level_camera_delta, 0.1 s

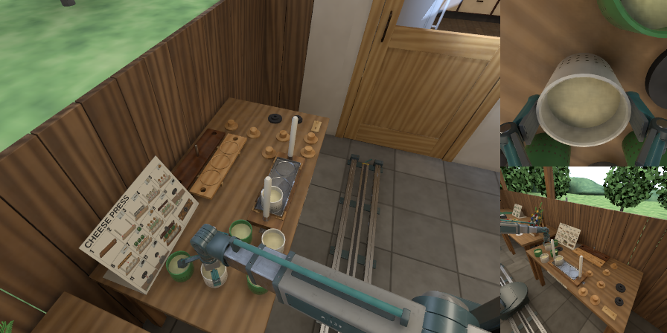R -143 978 404, 0 100 0, -32 0 95, 89. Base. Camera 1030, -1 73 68, 100 1 0

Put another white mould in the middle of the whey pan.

R501493501500500500490
